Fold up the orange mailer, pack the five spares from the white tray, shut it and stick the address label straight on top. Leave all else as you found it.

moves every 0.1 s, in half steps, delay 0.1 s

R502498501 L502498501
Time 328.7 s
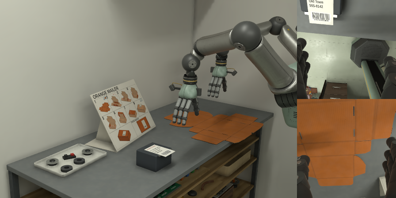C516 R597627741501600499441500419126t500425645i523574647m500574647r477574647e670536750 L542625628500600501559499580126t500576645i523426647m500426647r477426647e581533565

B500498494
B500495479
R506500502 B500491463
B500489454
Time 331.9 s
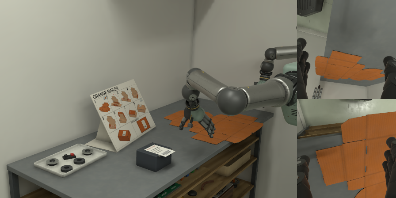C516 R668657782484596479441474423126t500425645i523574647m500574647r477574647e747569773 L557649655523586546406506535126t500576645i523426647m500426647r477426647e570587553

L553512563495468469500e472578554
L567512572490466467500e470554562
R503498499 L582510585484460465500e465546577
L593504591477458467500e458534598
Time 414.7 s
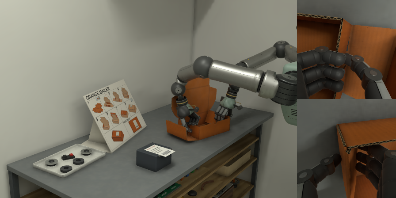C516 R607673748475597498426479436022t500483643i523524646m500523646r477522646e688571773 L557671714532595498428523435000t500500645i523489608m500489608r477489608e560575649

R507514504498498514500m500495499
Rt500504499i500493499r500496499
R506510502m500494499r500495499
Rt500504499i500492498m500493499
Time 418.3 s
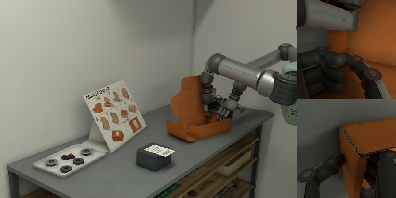C516 R608675749466594496429471436007t500490641i523515646m500515645r477515646e695574776 L591664761518597517424524439000t500499645i523489608m500489608r477489608e580576675

Rt500507498r500493497 L497504495
R501504498t500506499i500494498m500494498 L497510495
Rt500505499r500494498 L499514496
R501506498t500504499i500495498m500495498 L499516497
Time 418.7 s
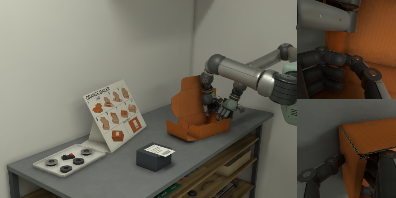C516 R608675749466594496429471436008t500489642i523515646m500515645r477515646e695574776 L591666761518597517424524439000t500499645i523489608m500489608r477489608e580577675

L499518497e504510506
R501508498r500495498 L499524496i500500501e504510506
Rm500494498r500494498 L497530495
R499506497i500496499m500495499 L497532495i500500502
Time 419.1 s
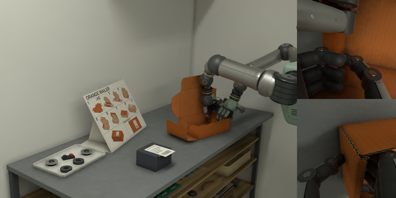C516 R608675749466594496429471436007t500490642i523515645m500514645r477514645e695574776 L591667761519597518424526440000t500499645i523489607m500489607r477489608e579577675

Rm500497500 L497534495
L497536495m500500502r500500501
Ri500497500 Li500501503
Rt500504500m500496499 L497536495
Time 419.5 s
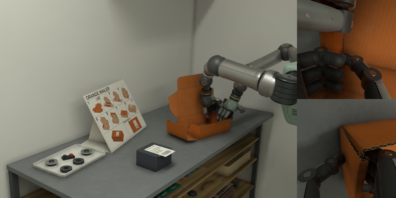C516 R608675749466594496429471436005t500490642i523513645m500513645r477513645e695575776 L591668761520596519424527441000t500499645i523488606m500489607r477489608e579578674

Li500502503m500501503
Rr500495499 L497534495
Rt500505499i500496499m500495499 L497530495i500502503
L499518496i500502504r500501502
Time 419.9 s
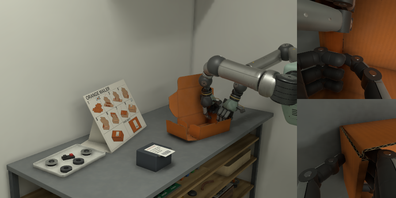C516 R608675749466594496429471436005t500490642i523513646m500513645r477513645e695575776 L590668761520596519425528441000t500499645i523488607m500489608r477489608e578579674

Rr500494498 L501502498
L503490499i500503503m500502502
L503480499m500501501r500500499
L503480499i500501500m500500499
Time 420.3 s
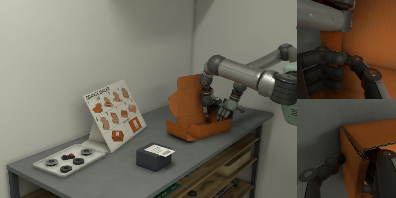C516 R608675749466594496429471436005t500490643i523513646m500513646r477513646e695575776 L590667761519597517424526440000t500499645i523490610m500489610r477489610e579577674

R499504497 Li500499498m500499498
Li500498497
hold
hold
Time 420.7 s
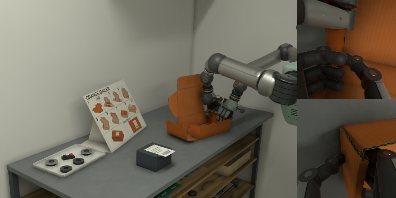C516 R608675749466594496429471436005t500490643i523513646m500513646r477513646e695575776 L591664761518597517424524439000t500499645i523490608m500489608r477489608e580576675

hold
L499500496
L500500494
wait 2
L501508496
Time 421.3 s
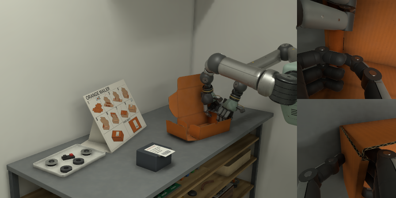C516 R608675749466594496429471436005t500490643i523513646m500513646r477513646e695575776 L591664760518597517424524439000t500499645i523489608m500489608r477489608e580576674

R499508497 L503518497
L501522496
R499510497 L499520497
L497522497
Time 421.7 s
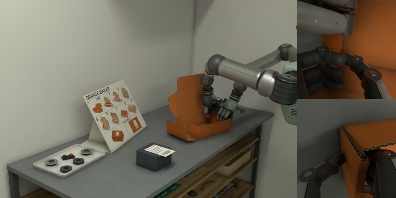C516 R608675749466594496429471436005t500490643i523513646m500513646r477513646e695575776 L591667760518597517424525440000t500499645i523489607m500489608r477489608e579577675

R499510497 L496528494
L496530494i500500502
L496534494
L496534494
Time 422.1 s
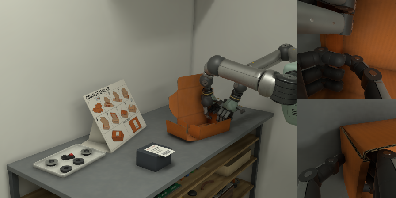C516 R608676749465594496429471436005t500490643i523513646m500513646r477513646e695575776 L591668760519596518424527440000t500499645i523489607m500489607r477489608e579578674

L496536494
Li500501503m500501502
hold
R498508499 Li500502503
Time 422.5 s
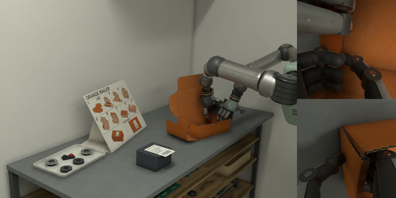C516 R608676749465594496429471436005t500490643i523513646m500513646r477513646e695575776 L591668760520596519425528441000t500499645i523488607m500488607r477489608e578579674

Li500502503m500502502
Li500502504r500501501
Lm500502502
R499506497 Li500502504
Re498498499 L497526495i500503503
R499504497 L499510496
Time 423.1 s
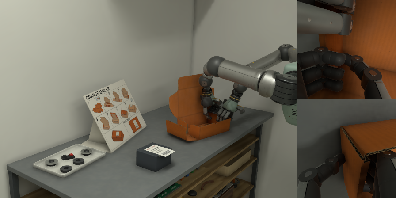C516 R608676749466594496429471436005t500490643i523513646m500513646r477513646e695575776 L591668760521596519425528441000t500499645i523489608m500489608r477489608e578579674

R499502497 L501494498m500502501
L501482498
R499500497i500497499m500494497r500495498 L501476498i500501501m500500499
L503482499i500499498m500499499
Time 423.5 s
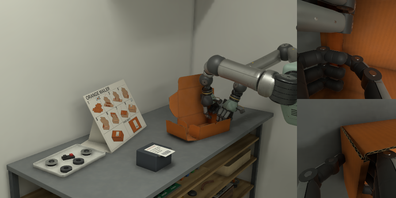C516 R608676749466594496429471436005t500490643i523513646m500513646r477513646e695574776 L591667760519597517424525440000t500499645i523491611m500490610r477489609e579577674

Li500498498
Li500498498m500499499
hold
R499500497t500503499i500498499m500497499r500497499 L497496495
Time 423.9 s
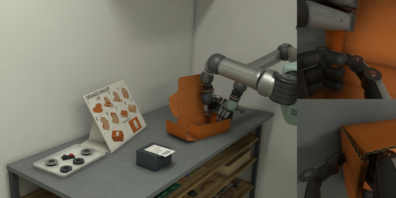C516 R608676749466594496429471436005t500490643i523513646m500513646r477513646e695574776 L591664760518597517424524439000t500499645i523490609m500489608r477489609e579576674

R499498497t500501500i500499500m500499500r500499500 L494490492
R499494497t500499500i500501500m500501500r500501500 L491486489
R499492497 L486482485503500497500
R499492497t500499500i500501500m500501500r500501500 L483478482504500495500e478488476
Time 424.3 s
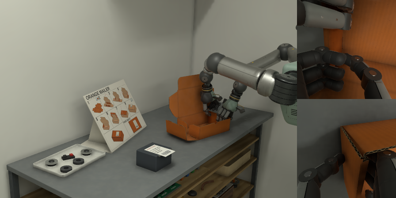C516 R608675749466594496429471436008t500489643i523514646m500514646r477514646e695574776 L589662759518597517424525440000t500499645i523489609m500489608r477489609e578575673

R499492496t500499500i500501500m500501500r500501500 L478478478504500493500e477488474
R499492496t500495500i500504500m500505500r500505500 L474478475507500492500
R501492498t500488501i500508500m500509500r500508500 L469478471507500492500
R501486498t500488501i500508500r500508500 L464480467507500492500
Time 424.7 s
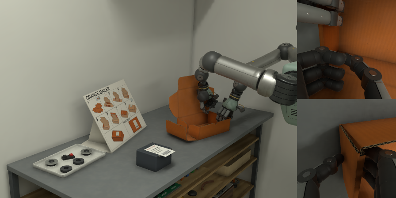C516 R608674749466594496429471436014t500486643i523517646m500517646r477517646e695573775 L584657755523595521426531441000t500499645i523489609m500489608r477489609e572572666

R501476498t500491501 L461488464507500492500
R501464498 L451488455507500490500
R501452498e506472496 L437486442508502488500
R499444496e506466494 L428480429509500486500
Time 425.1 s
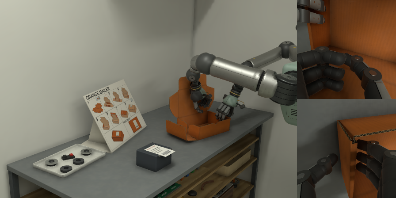C516 R608668749466594496429471436030t500476644i523523646m500524646r477523646e697571775 L574654747530592526428540443000t500499645i523489609m500489608r477489609e563572654

R497440495e504468493 L432474419511500487500
R485448487496500499500e490478491 L442468414511500487500
R464466476493500496500e459484483 L450462413509500486500
R446484466491500495500 L453460411509500486500
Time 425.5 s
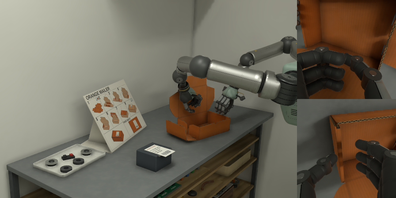C516 R605656747466594494429470436031t500475644i523523646m500524646r477524646e697564774 L560648729538586533433551446000t500499645i523489609m500489608r477489609e554572634

R437496461489500494500 L454460409509502486500
R440500464489500494500 L457460413509502486500
R445500468489500496500 L460462416509500486500e498490434
R457500471490500497500 L466466424508500488500
